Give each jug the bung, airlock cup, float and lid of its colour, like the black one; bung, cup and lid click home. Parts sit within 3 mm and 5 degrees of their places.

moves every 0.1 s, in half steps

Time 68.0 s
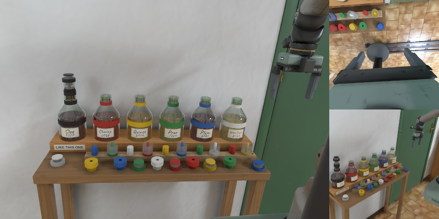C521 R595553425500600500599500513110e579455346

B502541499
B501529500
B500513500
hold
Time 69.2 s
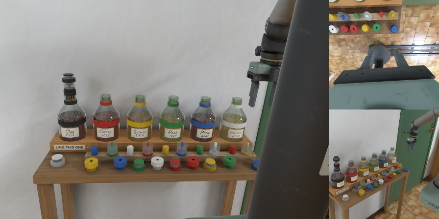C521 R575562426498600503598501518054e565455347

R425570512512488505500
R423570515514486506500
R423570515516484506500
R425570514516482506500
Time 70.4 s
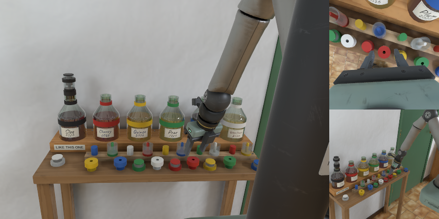C521 R531610433484594530588500547054e556472380

R492522502
hold
hold
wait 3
R502500499
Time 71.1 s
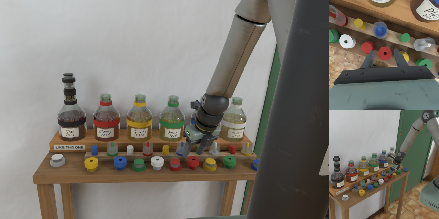C521 R530611434484594530588500547054e555474382

hold
hold
hold
R501514498
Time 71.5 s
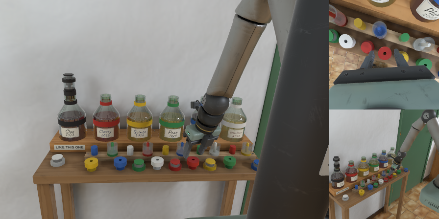C521 R531612434484594530588500547054e555474382

R505526495
R503528497
R502522499
R500516500
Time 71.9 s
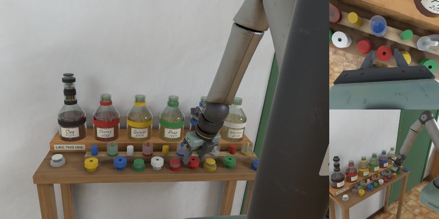C521 R531617433484594530588500547054e556477386

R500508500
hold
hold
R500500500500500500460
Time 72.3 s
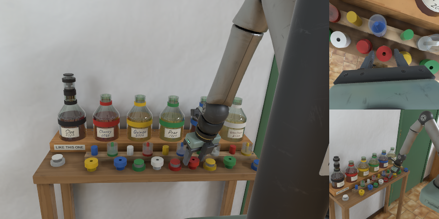C521 R531618433484594530588500547049e556478387

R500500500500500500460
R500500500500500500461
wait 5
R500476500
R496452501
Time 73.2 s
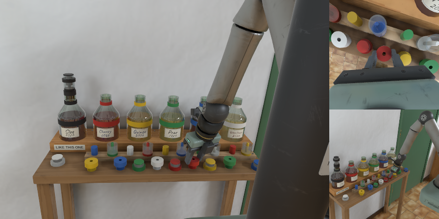C521 R531616433484594530588500547039e556477385

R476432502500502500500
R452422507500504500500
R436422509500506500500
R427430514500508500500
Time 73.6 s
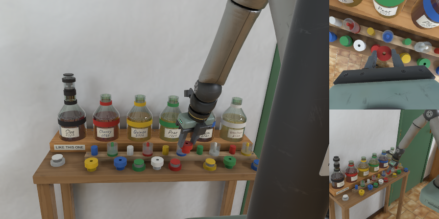C521 R522600434485594530589500545039e548468372

R422436517500510500500
R420438520500512500500
R419442522500512500500
R417446523500514500500
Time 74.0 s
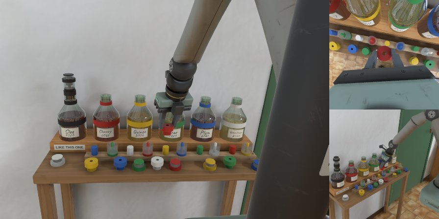C521 R504586438487594531593500537039e534465362

R416448525500514500500
R414450527500514500500
R415452531500514500500
R413454532500512500500
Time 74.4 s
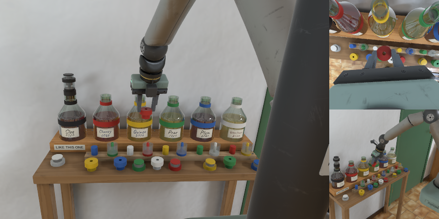C521 R485575444491594532597500526039e523467359

R414458536502512499500
R415462538502512499500
R413464540501512502500
R415468546501510502500
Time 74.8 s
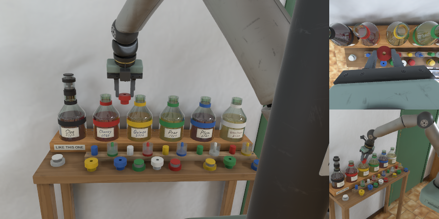C521 R466566453494594533599500517039e512475362

R414476550502508499500
R419484553502508499500
R442494547
R470502535501502502500
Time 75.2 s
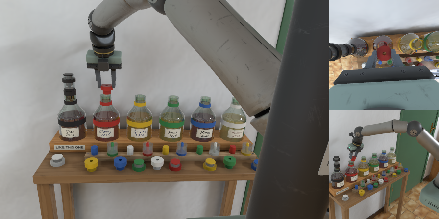C521 R450562463497594533599499511039e502489370

R486502518
R496500507
hold
hold
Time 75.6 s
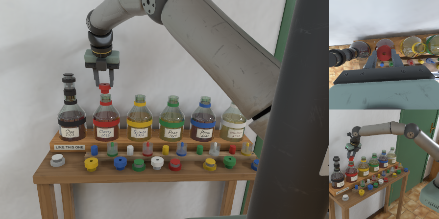C521 R448562466496594534599500511039e501492373

R502506499504500501500
R504512499506500500500
R504514499
R502514501
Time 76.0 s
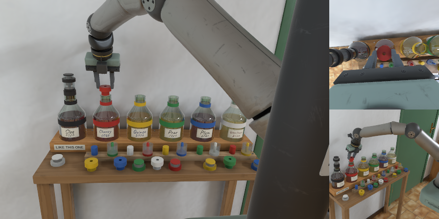C521 R449565466496593536599500511039e501491371

R501518502
R500522500
R500528500
R500528500
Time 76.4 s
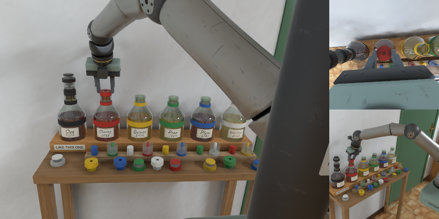C521 R449569466496593537599500511039e500492372

R500534500500500500500
R500542500
R500544500
R500540500
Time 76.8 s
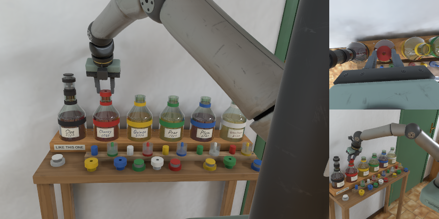C521 R449569466495592538599500511039e500492371

R499520498
R499502498
R499496498
hold
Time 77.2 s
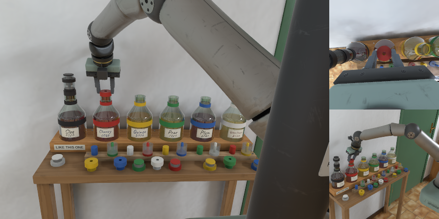C521 R449569466496593538599500511039e500492371

hold
R500500500500500500500
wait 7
R500500500500500500516
hold
hold
hold
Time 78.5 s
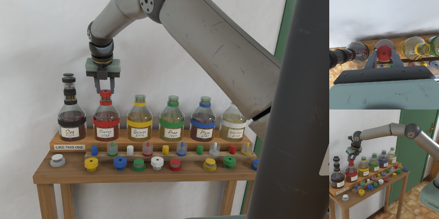C521 R449569466496593538599500511039e500492371

hold
hold
R501498496
R504486478498500499500
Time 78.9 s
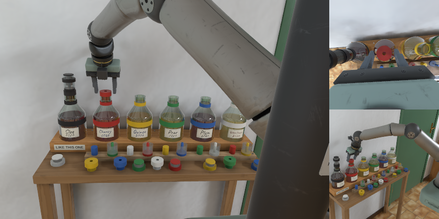C521 R449569466496593538599500511055e500492371

R511476458
R533486437
R557508428498500501494
R572532437
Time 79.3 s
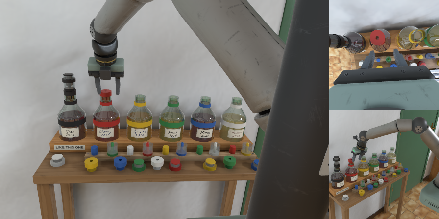C521 R456567453496593537599500511049e505480361

R578550452
R579564464498500499500
R579570472
R574576482498500499500
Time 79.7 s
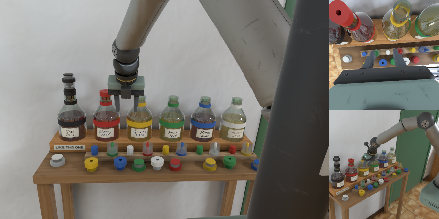C521 R473580445496593536599500511049e511474358

R569580487
R565586495498502499500
R560584500
R542564501498500501500
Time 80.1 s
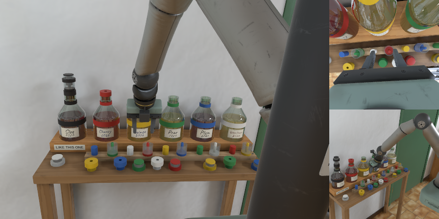C521 R488599443497594534599499510049e512477366

R523542502
R509520502
hold
hold
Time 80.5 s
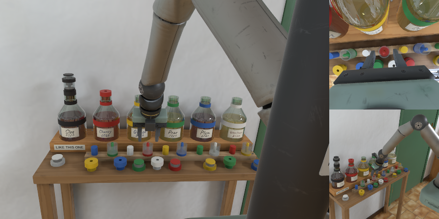C521 R491604443496594534599500511049e513479369

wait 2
R498500501
hold
R498500501
hold
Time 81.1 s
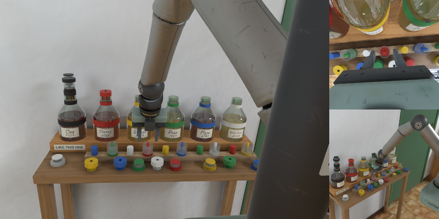C521 R490604443496594534599500511049e513479369

hold
R500502500
R501518502
R501536502
R502546499
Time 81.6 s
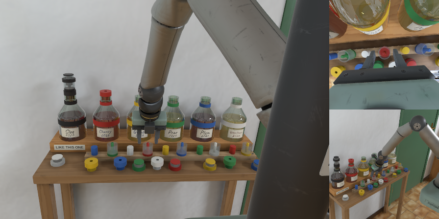C521 R491608444496594534599500511049e512482371

R500544500
R500536500
R500524500
R499514498
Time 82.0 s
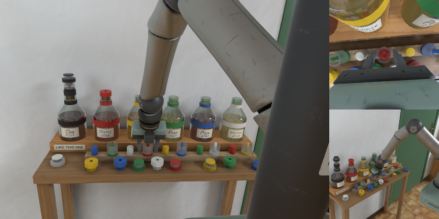C521 R491616444496594534599500511049e509487375

R500506500
R500504500
hold
R500500500
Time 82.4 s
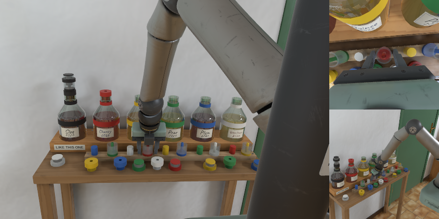C521 R491617444496594534599500511049e509487375

R500498500500500500482
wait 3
R500500500500500500492
hold
hold
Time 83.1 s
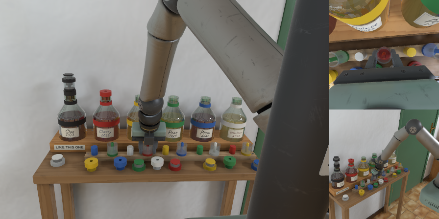C521 R490617444496594534599500511037e509487375

R500478500
R500450500
R489420499
R477404500
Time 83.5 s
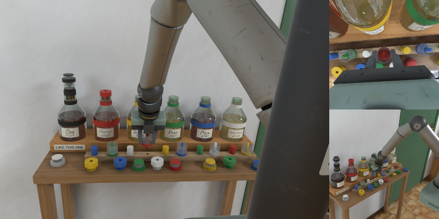C521 R489604444496594534599500511037e512481370

R466396503
R456400506
R445404511
R438410517
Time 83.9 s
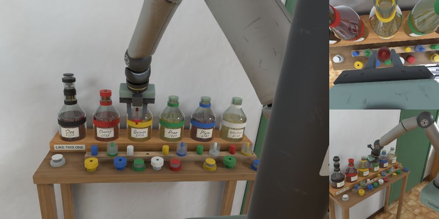C521 R478582445496594534599500511037e514473361

R434416522
R431420527
R427426536
R423434546
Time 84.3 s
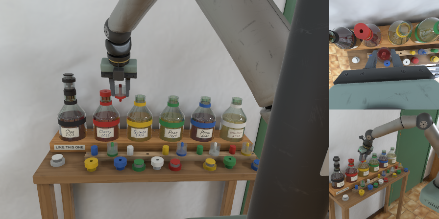C521 R463564452497594534599500511037e511475360

R422448556
R428462563
R449484557
R472502541
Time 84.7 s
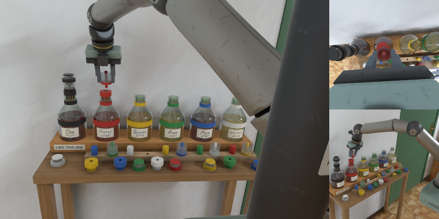C521 R449558464497594533599499510037e503488370

R487504522
hold
hold
hold
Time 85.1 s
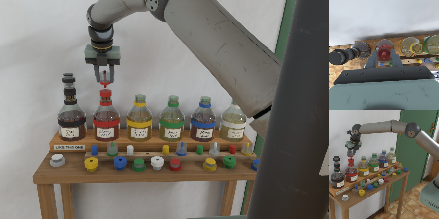C521 R448559466496594534599500511037e502491373

R500510500
R500518500
R501520502
R501518502
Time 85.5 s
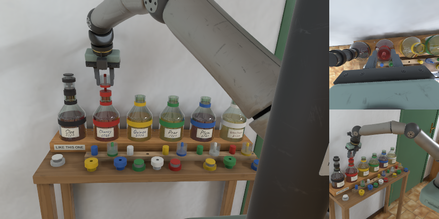C521 R448562466496594534599500511037e502492373

R500520500
R499524498
R500526500
R500526500
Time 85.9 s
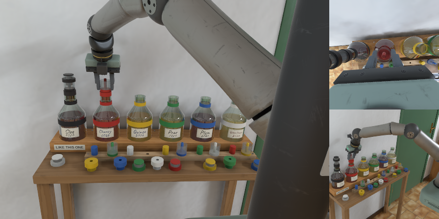C521 R448566466496594535599500511037e501493373

R500532500
R500540500
R500542500
R500538500
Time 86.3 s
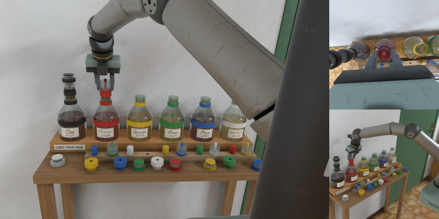C521 R448566466496594535599500511037e501493373

R500520500
R500502500
R500498500
R500496500
hold
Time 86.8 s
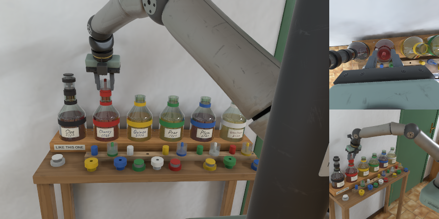C521 R448566466496594534599500511037e501493373

hold
R500496500500500500513
hold
hold
hold
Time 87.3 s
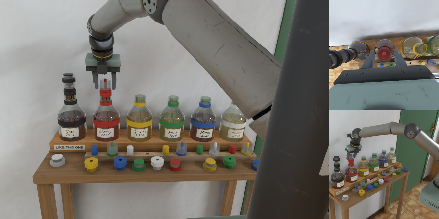C521 R448565466496594535599500511050e501492373

R503496489
R504484470
R519476449
R548478433
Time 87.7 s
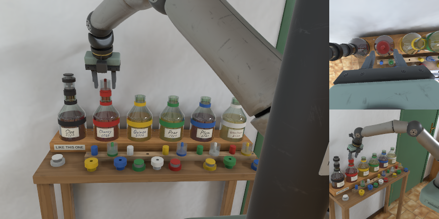C521 R450563460496594534599500511050e503486368

R575490434498500499484
R591504446e548436450
R601516460500500500500
R605520467
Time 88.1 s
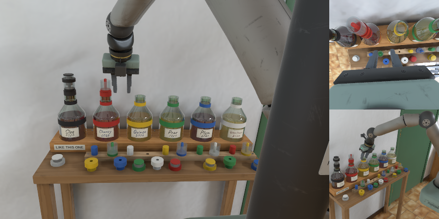C521 R469563448496594534599500511034e514471357

R608524477
R605526482
R606528486
R608530491
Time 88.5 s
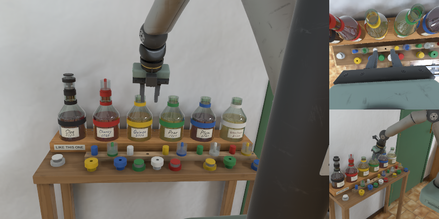C521 R493568443496594535599500511034e526464354

R607532496
R605532498
R606534500
R605534505
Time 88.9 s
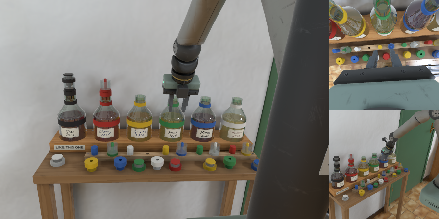C521 R517576443496594534599500511034e536461356

R603534507
R603538511
R603540513
R600542518
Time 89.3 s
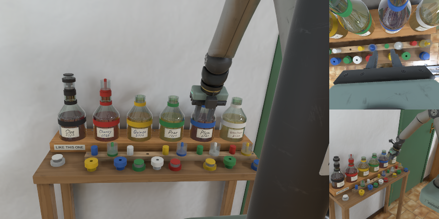C521 R540584445496594534599500511034e547463364

R598546519
R597548521
R594554524
R586562526
